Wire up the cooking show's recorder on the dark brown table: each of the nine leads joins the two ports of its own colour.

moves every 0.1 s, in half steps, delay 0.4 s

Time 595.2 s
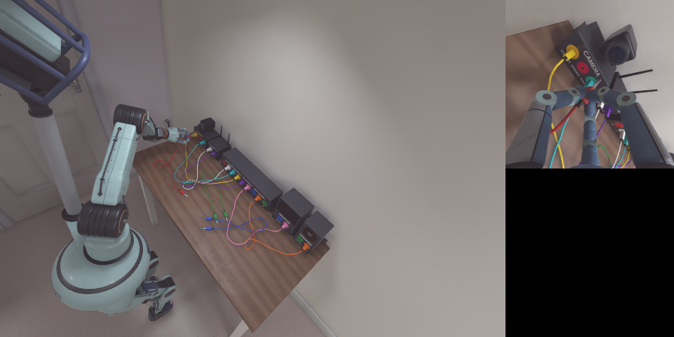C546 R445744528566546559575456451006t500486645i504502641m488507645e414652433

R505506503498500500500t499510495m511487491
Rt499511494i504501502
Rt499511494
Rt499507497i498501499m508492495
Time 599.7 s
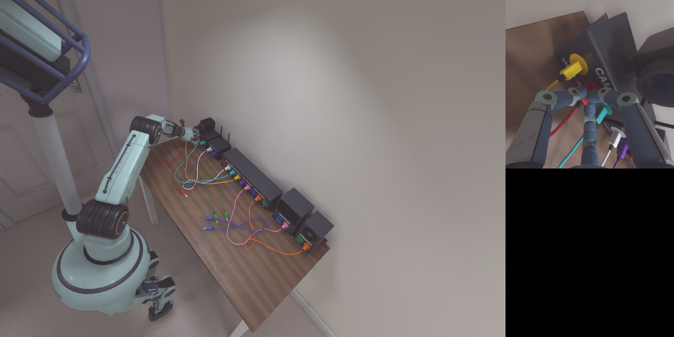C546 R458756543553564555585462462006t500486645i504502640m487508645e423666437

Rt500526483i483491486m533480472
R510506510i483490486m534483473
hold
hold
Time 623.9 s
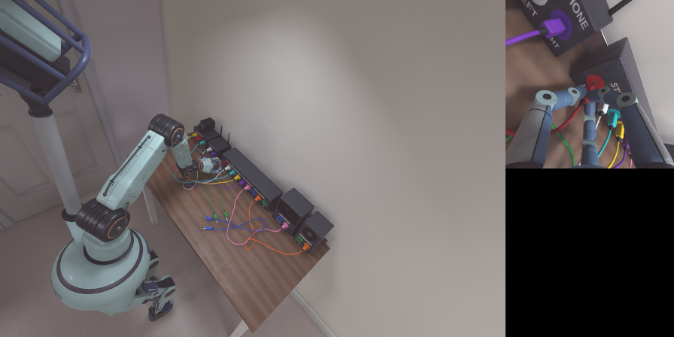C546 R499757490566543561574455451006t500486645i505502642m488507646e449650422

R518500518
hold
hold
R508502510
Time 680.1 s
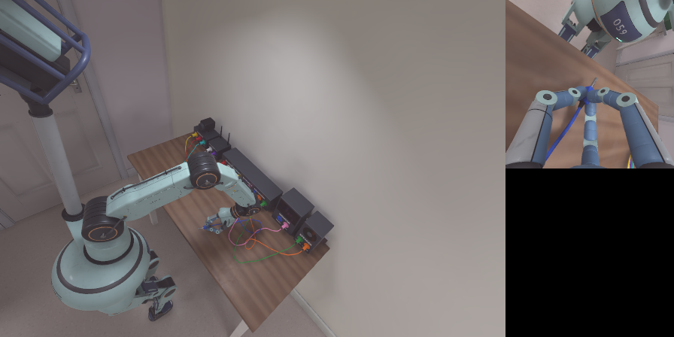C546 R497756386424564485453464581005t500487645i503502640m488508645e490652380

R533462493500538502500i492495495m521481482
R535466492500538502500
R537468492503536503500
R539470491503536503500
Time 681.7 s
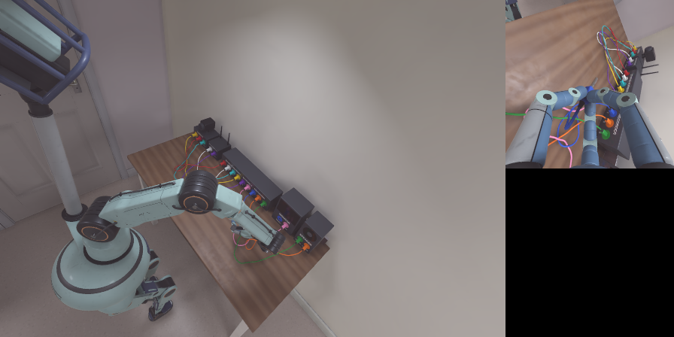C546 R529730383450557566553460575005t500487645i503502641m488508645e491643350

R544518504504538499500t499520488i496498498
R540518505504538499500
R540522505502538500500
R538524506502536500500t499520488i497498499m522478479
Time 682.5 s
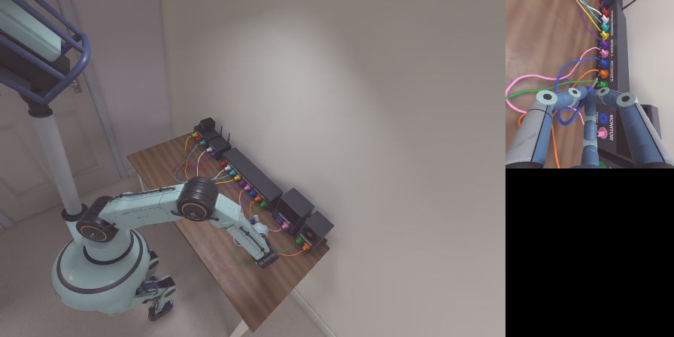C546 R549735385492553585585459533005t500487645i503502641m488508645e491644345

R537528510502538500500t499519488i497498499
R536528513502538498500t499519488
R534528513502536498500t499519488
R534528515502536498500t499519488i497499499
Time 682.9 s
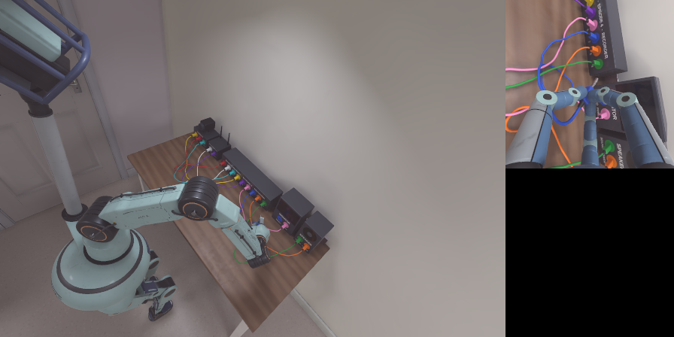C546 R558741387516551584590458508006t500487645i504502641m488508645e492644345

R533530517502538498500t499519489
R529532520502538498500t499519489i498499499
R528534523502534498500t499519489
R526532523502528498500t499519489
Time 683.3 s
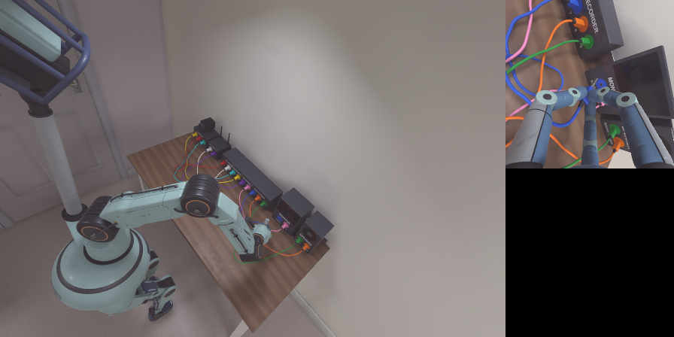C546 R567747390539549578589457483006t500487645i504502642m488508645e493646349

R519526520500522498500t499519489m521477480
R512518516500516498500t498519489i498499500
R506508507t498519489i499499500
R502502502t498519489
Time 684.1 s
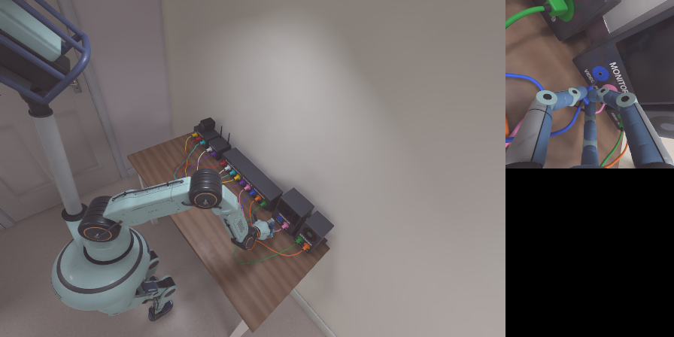C546 R577757396565547560576456452006t500487645i504502642m488508645e495652360

Rt498519489
R506498507498500502500t498519488
R511496514497502503500t498519488
R511498514497502503500t498519488
R510500510t498519488
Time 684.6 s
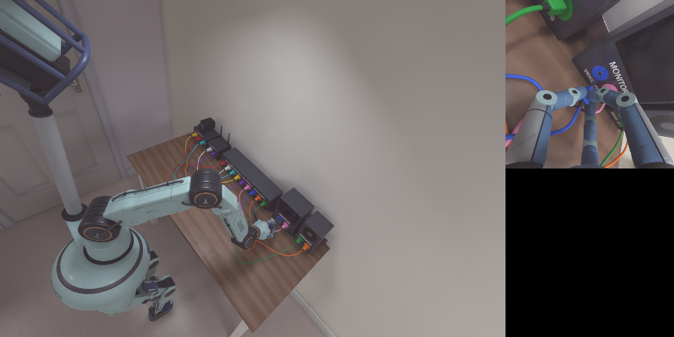C546 R577757396565547559576456452006t500487645i504502642m488508645e495652361

R510500508t498519488i500500501
R512500510t498519488
R515500513t498519488
R516500515t498519489i499499500
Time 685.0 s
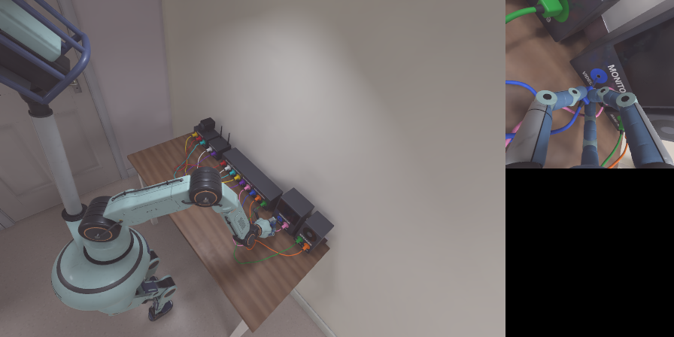C546 R578757398565549558576456452006t500487645i504502642m488508645e494651362

R518500515t498519489
R520500518t498519489
R523500521t498519489i499499499
R526500523t498519489
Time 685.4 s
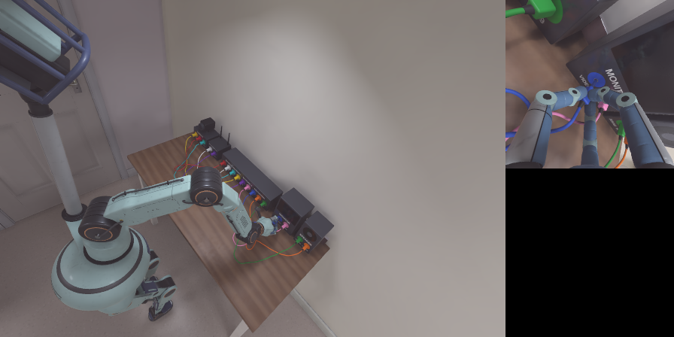C546 R581757401565549558576456452006t500487645i505503643m488508645e495653363

R523500521t498519489m520478481
R516500515t498519488
Rt500517490i485492487m522487485
hold
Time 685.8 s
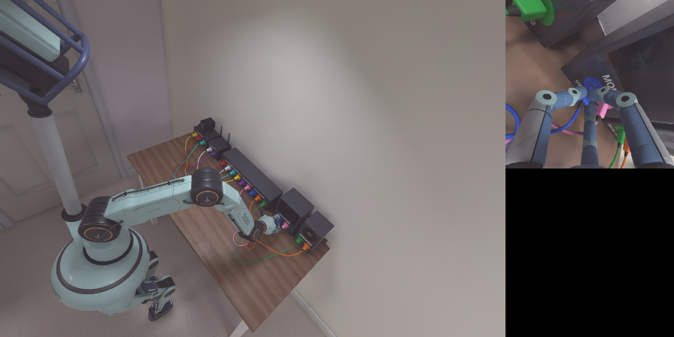C546 R584757403565550558576457452006t500487645i505502643m488507644e495654364

hold
Ri487493490
hold
R510502510
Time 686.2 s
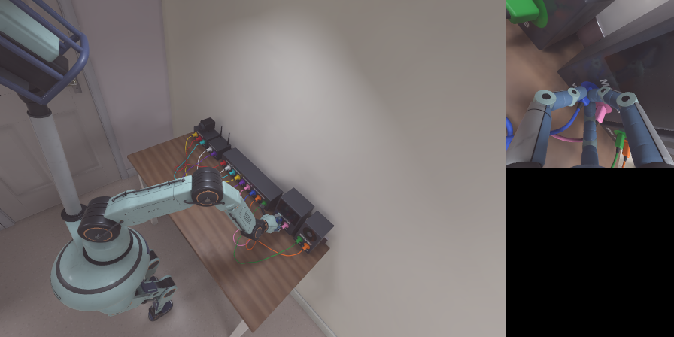C546 R586757405565550558576457452006t500486644i504502641m488507644e496655365

R506502507
R500502502
R498502498
R498502498
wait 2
Rt500509496i493496495m512492493
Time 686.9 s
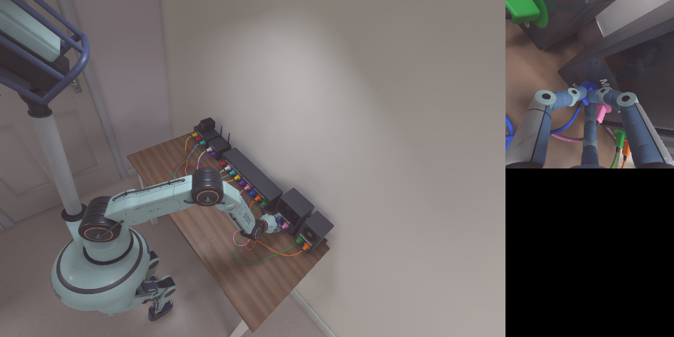C546 R585757404565550558576456452005t500487644i504502640m488508644e496655365

R498498498t500499500i499500500m500499500
R492486494t500498500i502501500m498501500
R487470489t500496500i504502501m497502500
R479448480m497501499
R474436475i507504502
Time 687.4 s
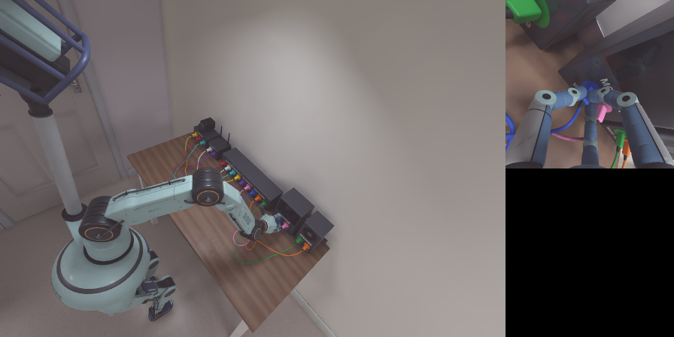C546 R585757404565549558576456452006t500486645i504502641m488509645e496655365

R472430476t500497501i509505503m497501501
R472430476t500496501i509506504m497501501
R472430476i508505504m497501502
R474430475t500497501
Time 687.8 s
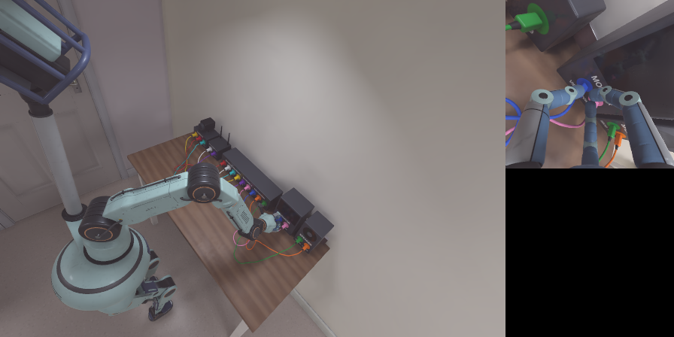C546 R581749401565549558576456452013t500482645i507504641m485510645e493649363

R474430477i504502502m498500501
R474428477
R477436479
R482448484
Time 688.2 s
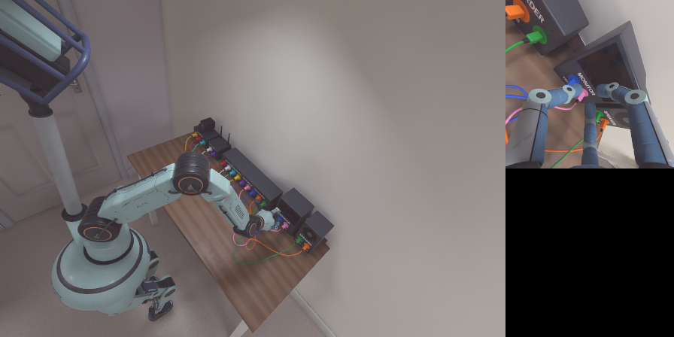C546 R575734395565549558576456452026t500479646i517510646m482511646e484635360

R492470492
hold
R500500500
hold
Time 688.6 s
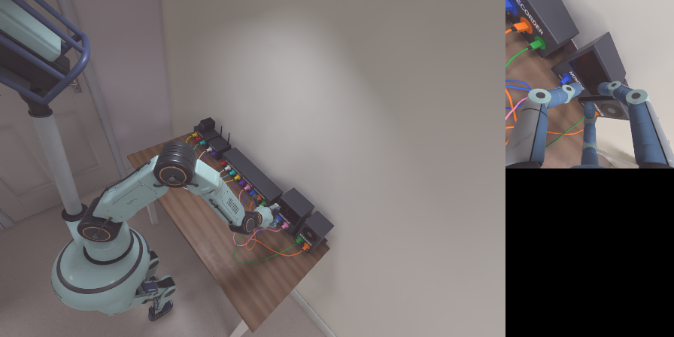C546 R570719390565549558576456452029t500478646i519511647m481511647e474624358

R500500500
hold
hold
hold
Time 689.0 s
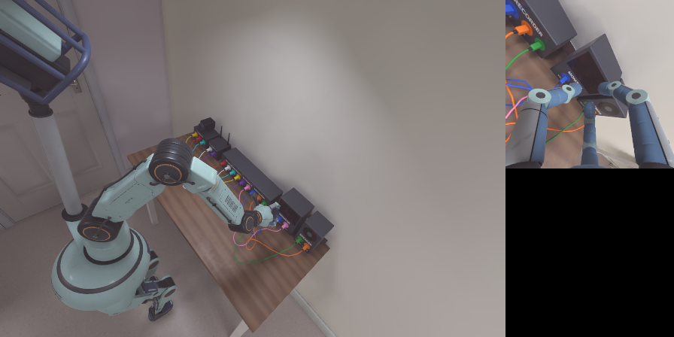C546 R569717390565550558576456452029t500478646i519511647m481511647e471621357

hold
hold
hold
hold
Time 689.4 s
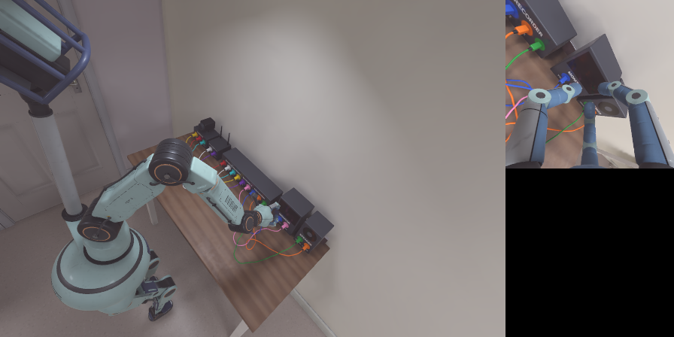C546 R569717390565550558576456452029t500478646i519511647m481511647e471621357

hold
hold
hold
hold
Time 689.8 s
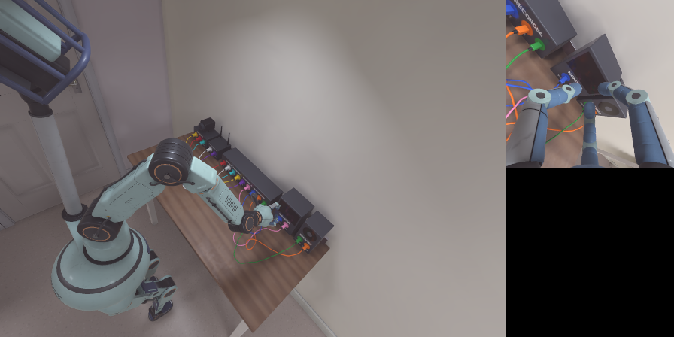C546 R569717390565550558576456452029t500478646i519511647m481511647e471621357

done
